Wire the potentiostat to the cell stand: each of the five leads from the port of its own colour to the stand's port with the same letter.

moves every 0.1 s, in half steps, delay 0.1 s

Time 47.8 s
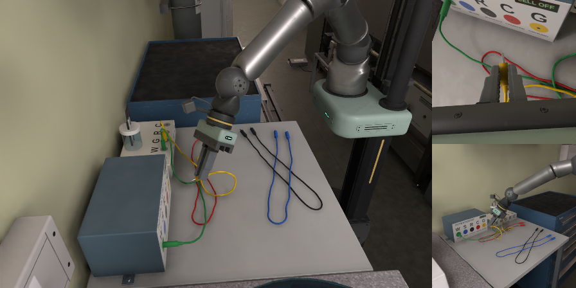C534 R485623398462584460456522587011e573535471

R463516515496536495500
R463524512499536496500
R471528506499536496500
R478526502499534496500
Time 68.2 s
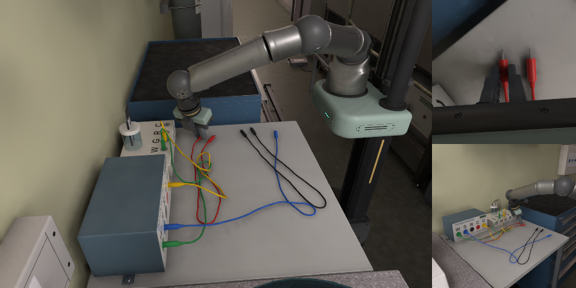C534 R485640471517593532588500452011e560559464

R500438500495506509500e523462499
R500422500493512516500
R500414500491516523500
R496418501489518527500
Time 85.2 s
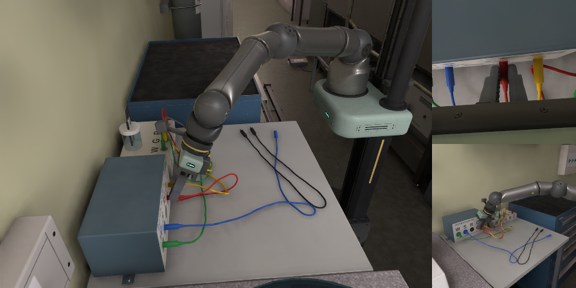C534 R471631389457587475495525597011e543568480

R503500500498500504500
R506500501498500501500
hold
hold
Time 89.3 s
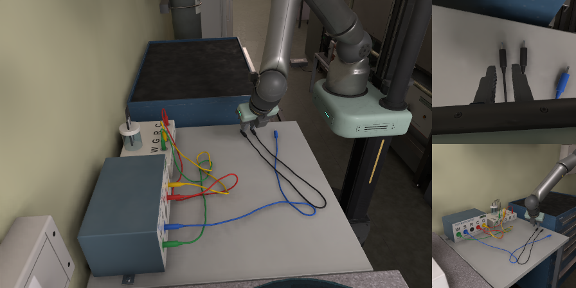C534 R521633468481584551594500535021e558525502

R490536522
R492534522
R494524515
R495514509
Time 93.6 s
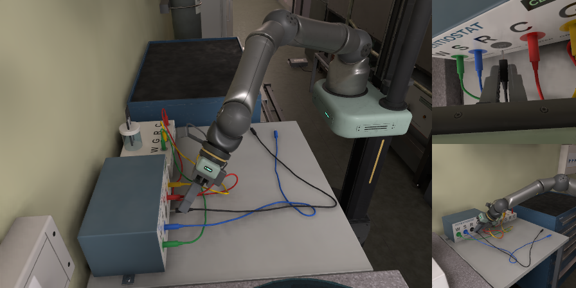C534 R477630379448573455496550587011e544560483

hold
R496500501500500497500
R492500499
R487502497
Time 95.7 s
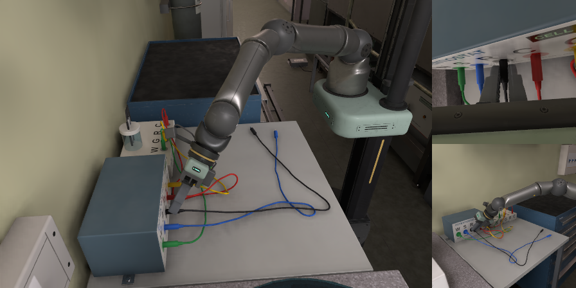C534 R472630378450574454495550586011e542565483

hold
hold
R500500503501500502510
hold
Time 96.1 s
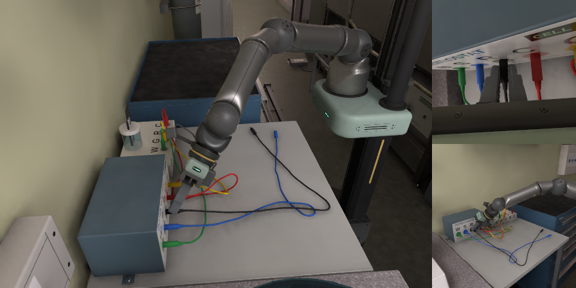C534 R472630378450573454495551586011e542565483

hold
hold
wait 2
R507488505
R512476511
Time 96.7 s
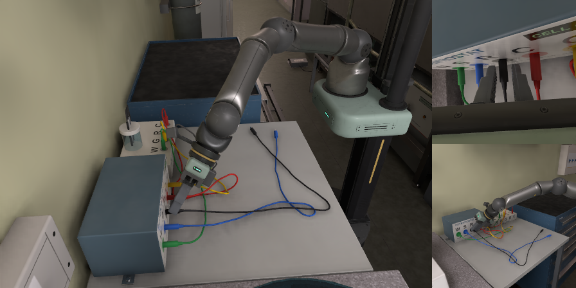C534 R472630378449573454495550586021e542564483

R521464522502504499500
R530462533502508496500
R541466552505518493500
R547476572509526492500e529420523
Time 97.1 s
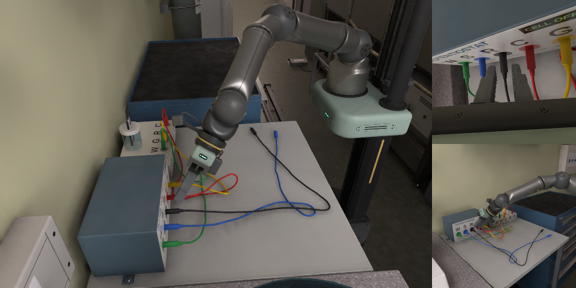C534 R477622384449574457500550587021e544551489

R552490584511530491500
R556500592512532490500
R555508594511532488500
R558508595511532488500
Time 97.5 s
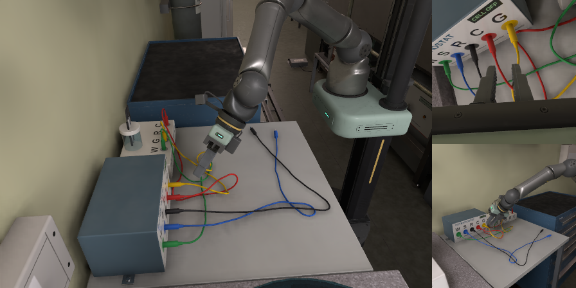C534 R489621403446581476523542588021e552535496

R555508594512532490500
R555510594512532490500
R555510594511532488500
R557508593511532488500
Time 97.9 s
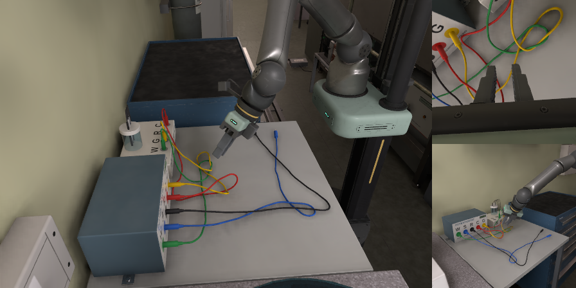C534 R501622424449586495546533582021e558525502

R558508592512532490500
R557508593512532490500
R555508594511532488500
R557510593511532488500
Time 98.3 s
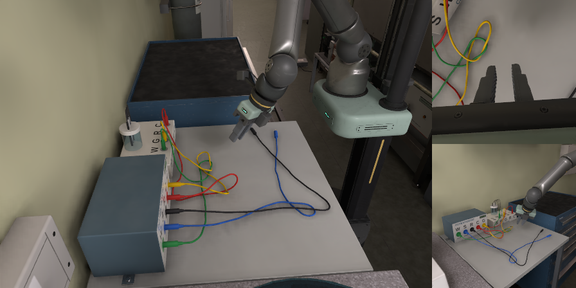C534 R513624445456589513567523571021e564518507

R558510592512532490500
R555512587511532491500
R547518575509532489500
R536522556511532488500
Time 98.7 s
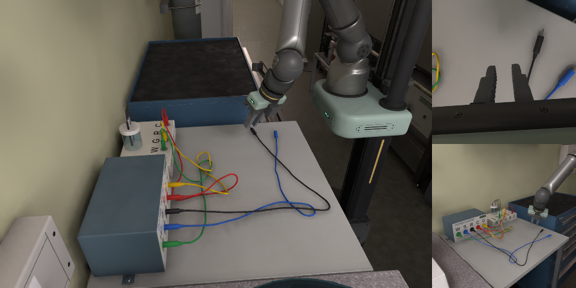C534 R525626464467590529583513554021e568514511

R523522533511532488500
R510520515509530489500
R504514505509524492500
R502508499508518494500
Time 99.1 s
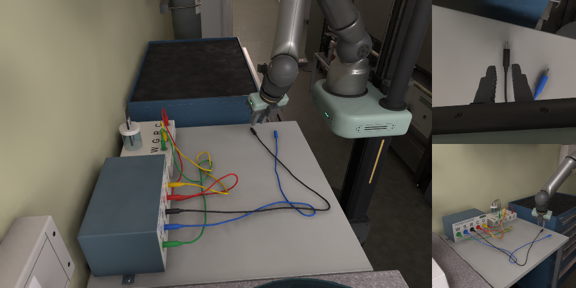C534 R529631471483589542594502534021e563518509

R500504500
hold
hold
hold
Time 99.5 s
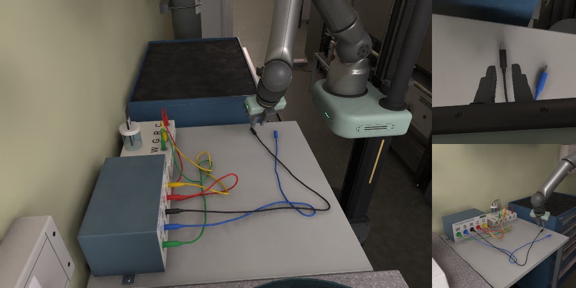C534 R529631471487588545596500529021e562519508

R496518508500502500500
R494534515
R493540519500502500500
R494534518
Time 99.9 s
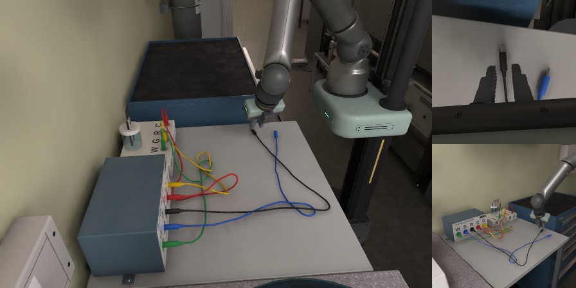C534 R528636473487588545596500528021e559522507

R496526514
R498518507
R498508504
hold
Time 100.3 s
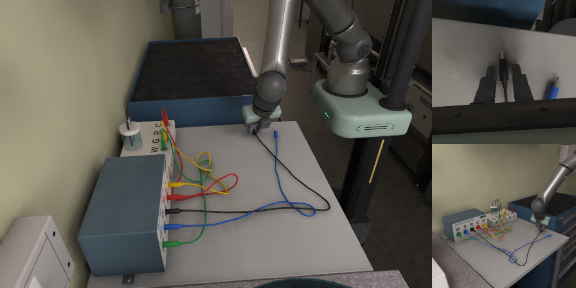C534 R528641476487588545596500527021e557524507

hold
R500500500500500500480
hold
hold
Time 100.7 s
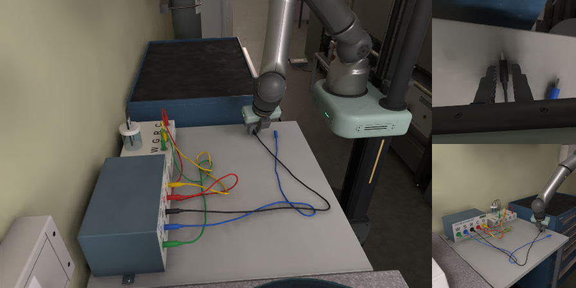C534 R528641476487588545596500528011e557524507

hold
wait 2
R500482500
R500460500498502501500
R500436500494508508500
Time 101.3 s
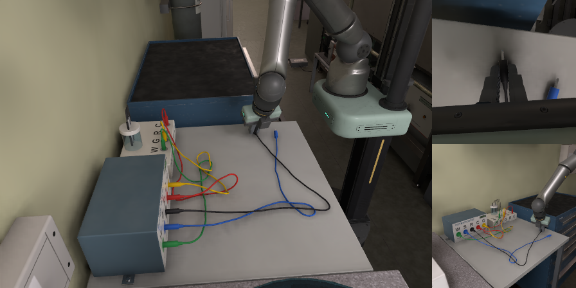C534 R528639476487588545596500527011e559521509

R500424500487516513500
R497426500483522517500
R493438498481524518500
R481456495480526519500
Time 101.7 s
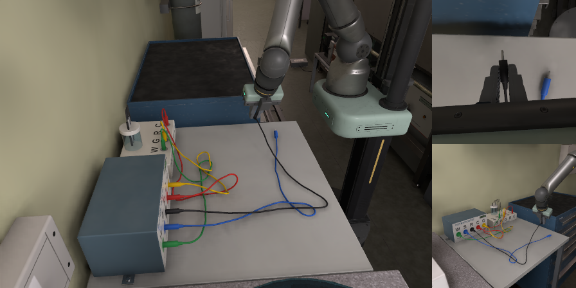C534 R527623476483591537598512514011e571511516

R471474493481526521500
R465488493481526521500
R461496491480526522500
R460500492480524522500
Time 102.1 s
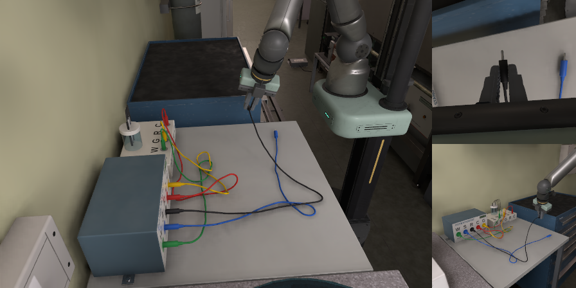C534 R521618474475593528596528491011e575508517

R460502492478524521500
R461500491478526521500
R458500491480526522500
R460500489480524522500
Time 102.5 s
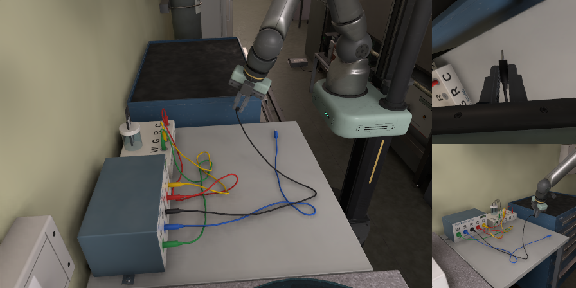C534 R512618472465592519586539468011e576508517

R461500491481524521500
R460500492481526521500
R460500489478526521500
R460500489478524521500
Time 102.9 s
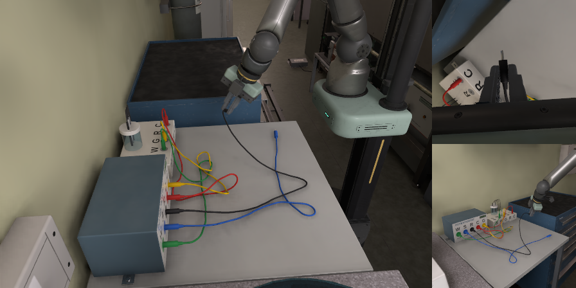C534 R503618470453588513571545446011e575509514

R461500491480524522500
R460500492480526522500
R460498492480526522500
R458498491481526521500
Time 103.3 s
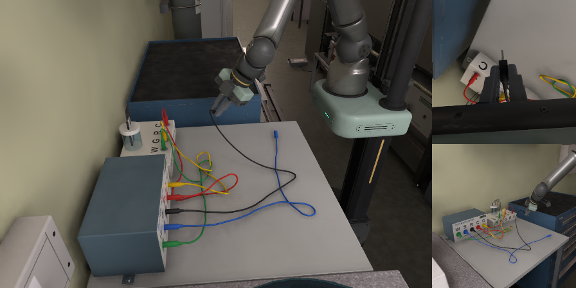C534 R494618468442581509551545427011e574510510

R460500489480526519500
R460500489478526521500
R460500492480526522500
R460498492480526522500
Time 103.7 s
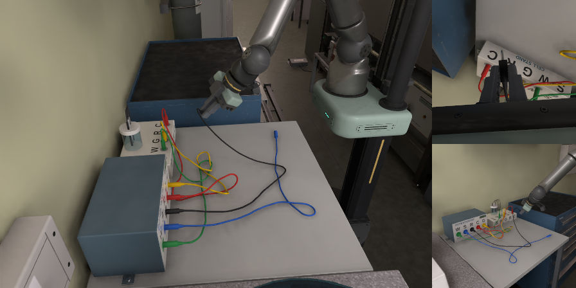C534 R485618466432573510528539412011e571514505

R460498492480524522500
R460500492480524522500
R458500491478526521500
R455500490480526519500
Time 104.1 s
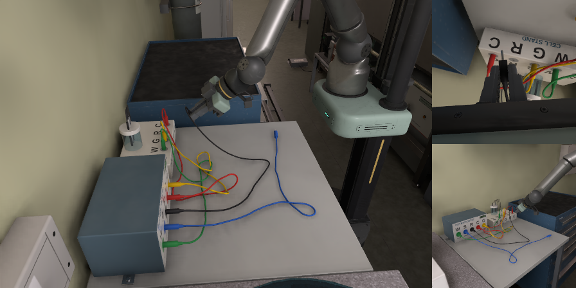C534 R474618464422561514502525403011e567519500

R453502490481526521500
R448506491480526522500
R448508494480526522500
R456510497481522518500
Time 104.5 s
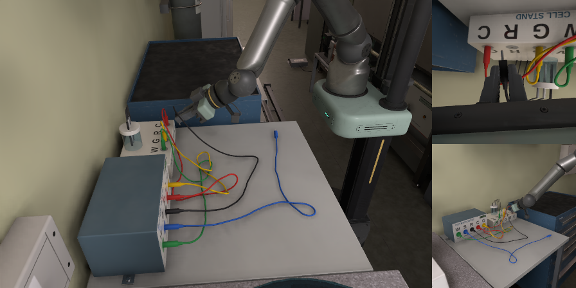C534 R465619462417553521482510402011e561527494

R466510497484518516500
R477506498492510509500
R487504497
hold
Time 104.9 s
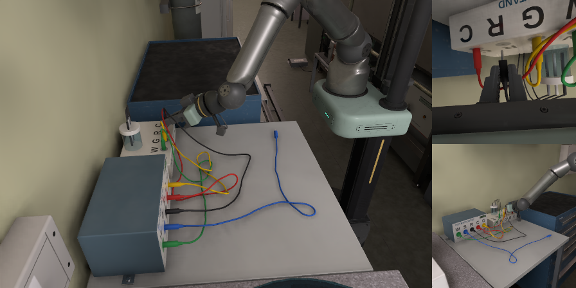C534 R458621461415547525471500404011e557532491

R498500501500500500500
hold
hold
R500506500498500501500
R500510500
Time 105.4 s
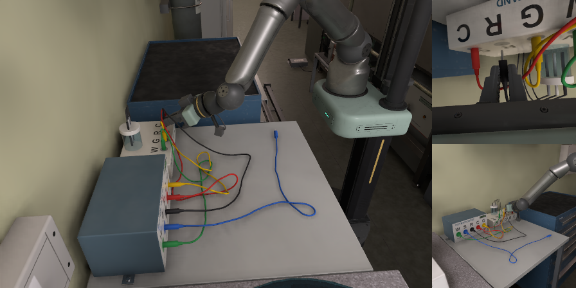C534 R458621461415547525471499404011e557532491

R499512498
R500514500
R500514500
R502514499
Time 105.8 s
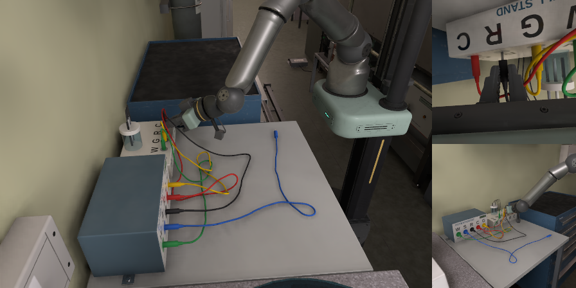C534 R458624461415546525471499404011e556534490

R502512499
hold
hold
R503514500500500497500
R504520499501500494500
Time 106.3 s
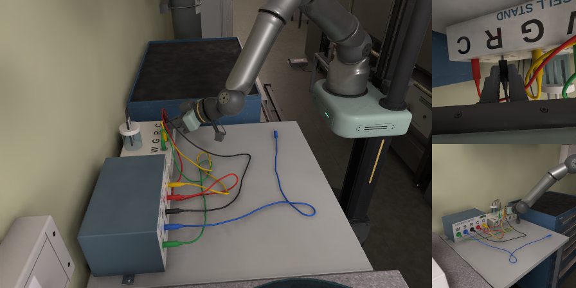C534 R458625461415546525471499404011e556535489

R504526499
R504532499
R504532499
R504532499
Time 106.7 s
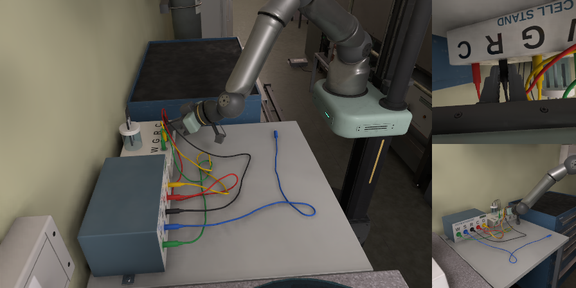C534 R458626461415545525471499404011e555536489

hold
R504530499
R502516499499500493500
R500502500499500496500
